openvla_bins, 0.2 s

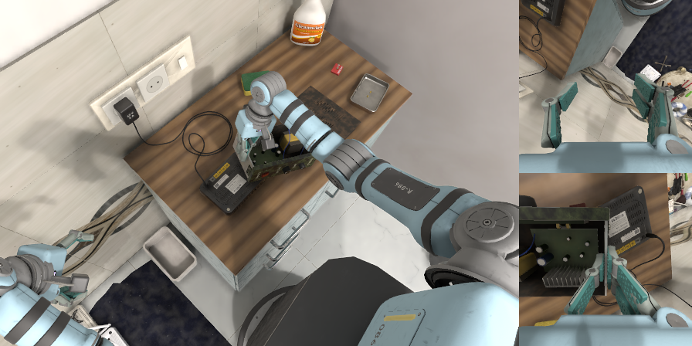R -41 -58 948, -26 54 80, -88 21 -43, 3. L -340 173 670, 4 14 99, -18 97 -13, 90. Camera 952, 4 -39 -92

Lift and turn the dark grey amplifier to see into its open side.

134 120 118 122 116 134 0 128 128 128 128 128 128 191
